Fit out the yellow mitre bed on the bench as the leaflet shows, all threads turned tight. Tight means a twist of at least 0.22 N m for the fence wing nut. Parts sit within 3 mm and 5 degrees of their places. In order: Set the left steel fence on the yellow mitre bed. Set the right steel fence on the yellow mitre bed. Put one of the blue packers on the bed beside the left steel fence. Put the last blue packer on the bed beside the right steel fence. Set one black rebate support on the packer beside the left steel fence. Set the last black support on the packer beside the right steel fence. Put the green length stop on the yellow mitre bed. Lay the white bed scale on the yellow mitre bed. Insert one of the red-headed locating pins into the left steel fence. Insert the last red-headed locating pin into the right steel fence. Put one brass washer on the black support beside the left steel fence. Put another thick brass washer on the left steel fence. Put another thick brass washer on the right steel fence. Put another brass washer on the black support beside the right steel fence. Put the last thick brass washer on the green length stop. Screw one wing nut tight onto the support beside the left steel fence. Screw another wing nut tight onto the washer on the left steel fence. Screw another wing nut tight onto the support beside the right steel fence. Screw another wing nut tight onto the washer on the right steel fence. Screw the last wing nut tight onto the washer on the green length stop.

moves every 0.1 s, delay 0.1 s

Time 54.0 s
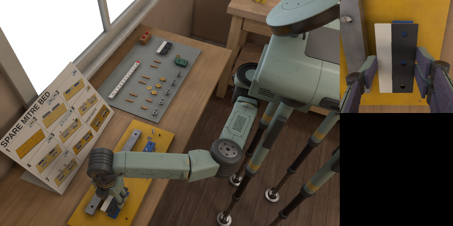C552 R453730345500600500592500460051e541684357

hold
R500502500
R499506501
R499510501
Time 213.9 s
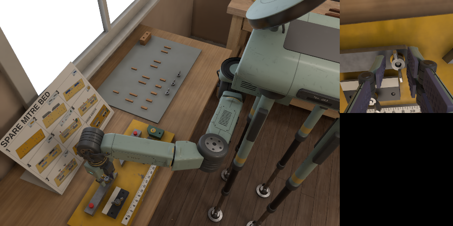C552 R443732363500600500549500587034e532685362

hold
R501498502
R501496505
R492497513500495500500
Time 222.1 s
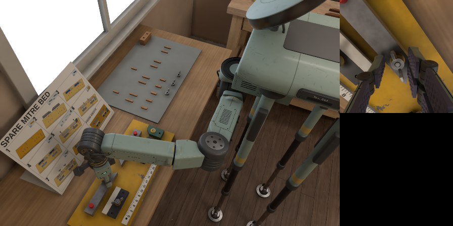C552 R443733363500600500454500589032e532684363

R501479503500501500500
R506472514500504501500
R512472526500508500500
R518481537500516500500
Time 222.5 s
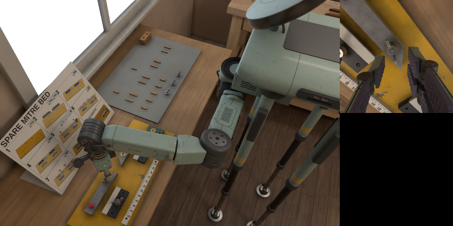C552 R445724368500600500458500591032e533680363

R521491545500523500500e512499496
R523498547501527499500
R524500549501530499500e511495498
R523500548501531499500e509488501
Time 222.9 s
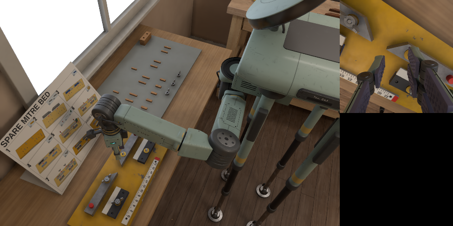C552 R454720387500600500492500600032e539678362

R523500549501533499500e504493501
R523500549501535500500
R523500548501535500500
R524500549501537499500
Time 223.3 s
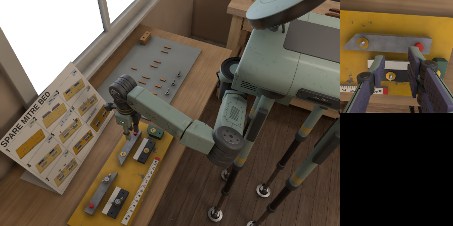C552 R464720408499600500541501591032e541675362

R523500549500538499500
R522501548500536499500
R523501549501536499500e482497507
R523500548501535499500e483488510
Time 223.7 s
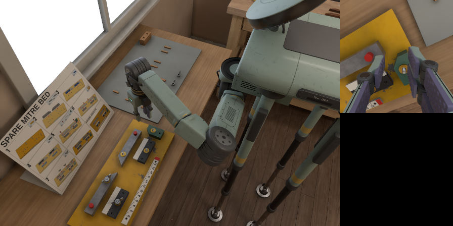C552 R475720429500600499583501555032e535677363

R522500547501534500500e479491512
R522500548501534500500
R523500549501533499500
R523500549501531499500
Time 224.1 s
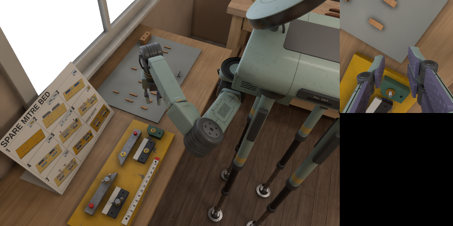C552 R485720450499600499600501506032e525673369

R522501547501528499500
R522503547500526499500
R520507543500521500500
R515516532501512500500
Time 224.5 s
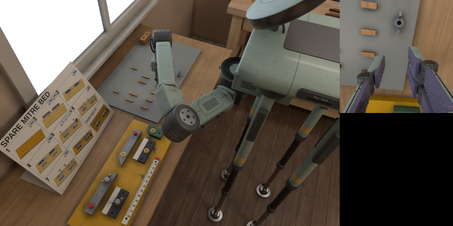C552 R495721471500600499594500465032e509672381

R510524520501505500500e480513515
R505524510e486518507
R501520503e494514500
R500511500e499506498
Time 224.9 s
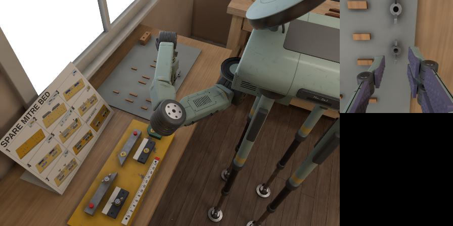C552 R499730479500600499591500457032e499675389

R500503500e501500499
hold
hold
R499507500
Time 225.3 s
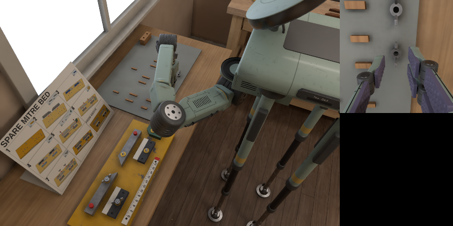C552 R499732479500600500591500458032e499677388

R499514500
R500516500
R500515500
R500513500
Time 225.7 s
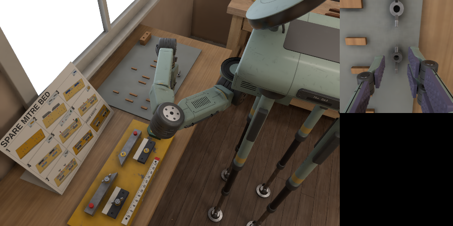C552 R499738479500600500591500458032e498679388

R500511500
R500507500
hold
hold
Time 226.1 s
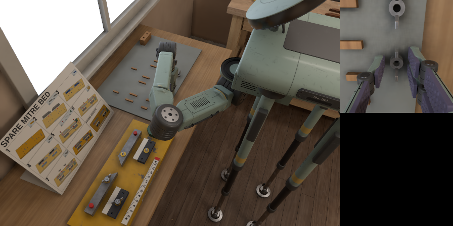C552 R499742479500600500591500458032e498681388

hold
R500500500500500500468
hold
hold
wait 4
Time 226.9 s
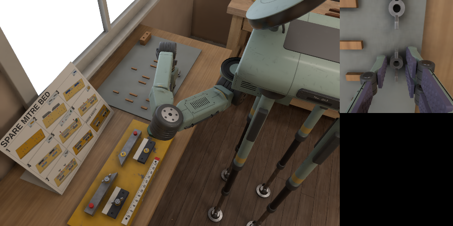C552 R499742479500600500591500458023e498681388

hold
hold
hold
hold
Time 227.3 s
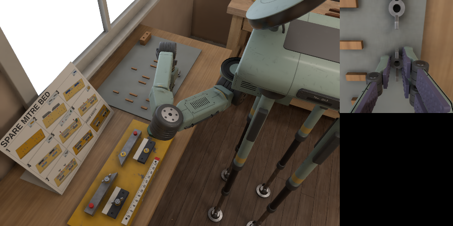C552 R499742479500600500591500458015e498681388

hold
R500490500
R499478499
R497468494
R494464485500499499500
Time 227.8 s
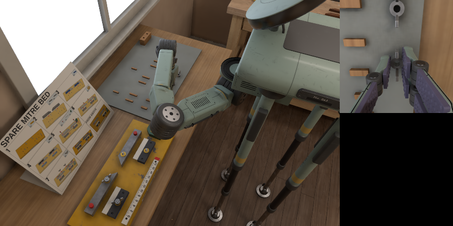C552 R499737478500600500591500458015e498679388

R489474471500497499500
R485489458500495500500
R485498451500494500500
R486500448499494500500e545507466
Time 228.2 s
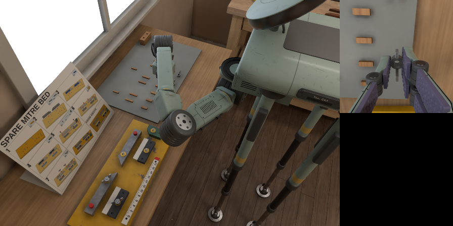C552 R494726467500600501592500462015e509678378

R487500448499494500500e549497471
R487500448499493500500e547500475
R488500449499493500500e545499480
R489501449500493500500e546494485
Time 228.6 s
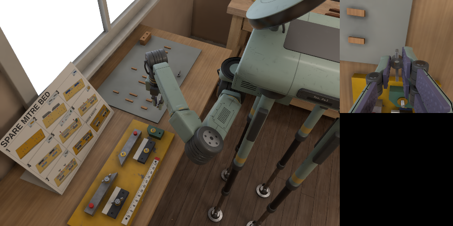C552 R488726444500600501596500471015e529681365

R489500449500493500500e540497489
R488500448499493500500e533503491
R488501448499493500500e533493495
R489501449499494501500e531491497
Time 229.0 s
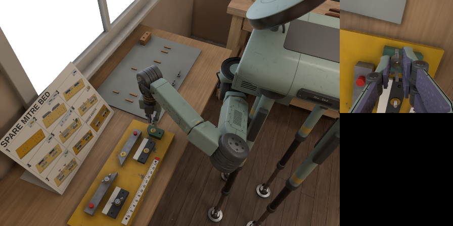C552 R483726422501600501598500481015e546681359

R490501453499495501500
R490504457499496500500
R493508471
R496509483
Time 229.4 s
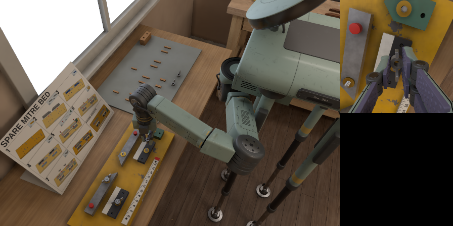C552 R479727401500600501599500489015e557680357

R498506492
hold
hold
hold
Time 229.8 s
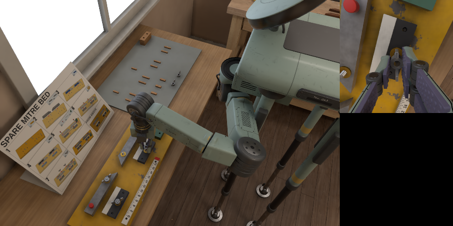C552 R477730396500600500599500489015e558682357

R500504501500500501500
R500507501
R500507501
R500506501
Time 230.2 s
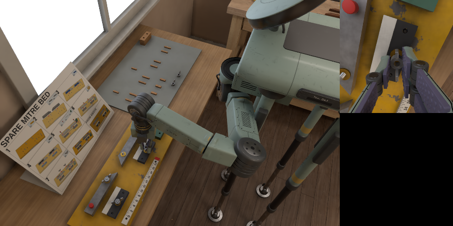C552 R477731396499600500599501489015e558683357

R500506500
R500505500
hold
hold
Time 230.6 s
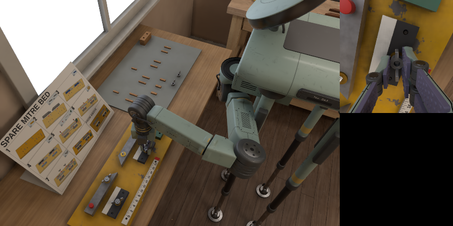C552 R478734396500600500599500489015e558684357

R500501500500511500500
R500501500500523500500
R500501500500535500500
R500501500500544500500
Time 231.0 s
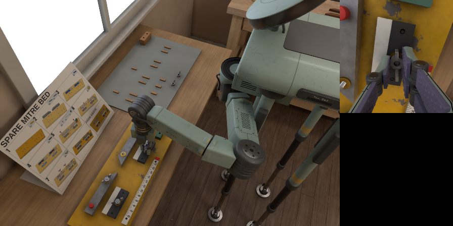C552 R478734396500600500596500473015e558685356

R500501500500547500500e501498500
R500501500500548500500e501494501
R500501500500547500500
R500501500500547500500
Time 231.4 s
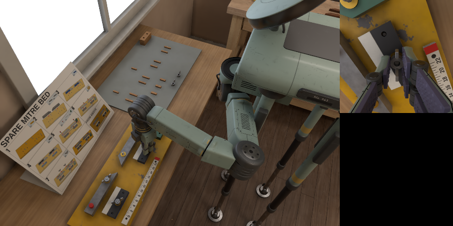C552 R478734396500600501557501418015e558686356

R500501500500547500500
R500501500500544500500
R500501500500528500500
R500501500500510500500
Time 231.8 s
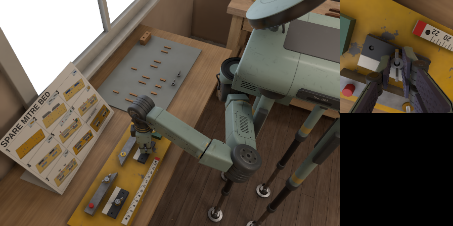C552 R478734397500600501492501400015e556691356

hold
hold
R500501500500500500524
hold
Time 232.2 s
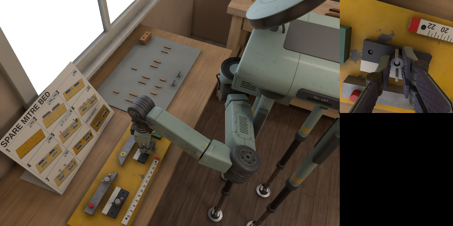C552 R478734397500600501483501401015e556692356

hold
hold
hold
hold
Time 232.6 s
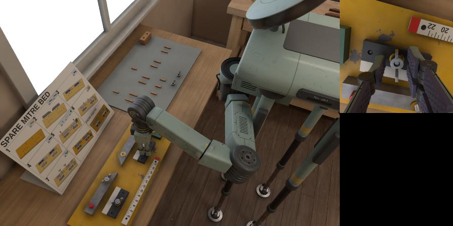C552 R478734396500600501483501401035e556692356

hold
Re497506500
Re496516499
Re492522500
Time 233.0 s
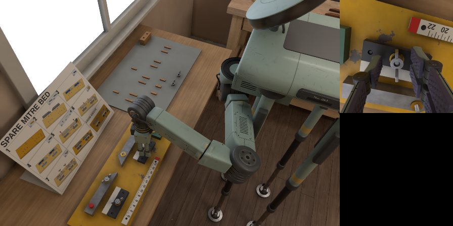C552 R478734397500600501483501401039e556693356

R500499499e495516500
R500497498e499503500
R504496494499498500500e510487499
R515497489499493500500e527474499
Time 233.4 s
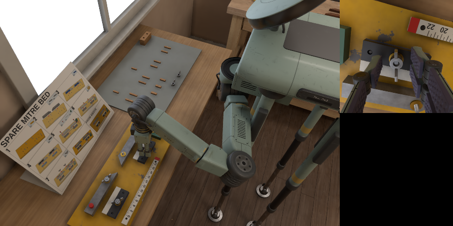C552 R478733396500600501483501401039e554699355

R521499484500488500500e535475500
R513500477500486500500e523496500
R499500474500486500500e503517499
R484501479500486500500e486519499
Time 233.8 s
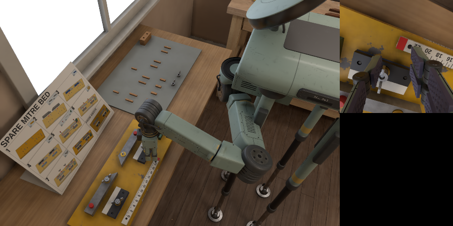C552 R484733389500600500498500400040e565692355

R476501491500486500500e478507500
R474500505500486500500
R480500517499486500500
R494501526499487500500
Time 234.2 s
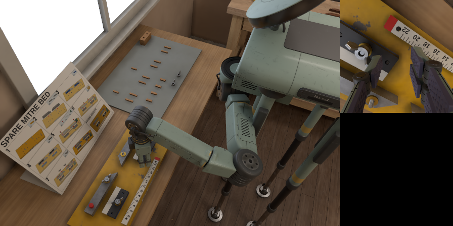C552 R475733385500600501520501402039e557696355

R507500528500487501500
R521499523500487501500
R530499512500486500500
R532500499501486500500
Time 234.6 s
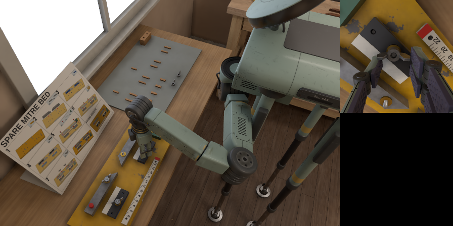C552 R477733395500600499539499408039e555694355

R525500486501487500500e525517499
R513500477501487499500
R499500474500486499500
R485500478500486499500
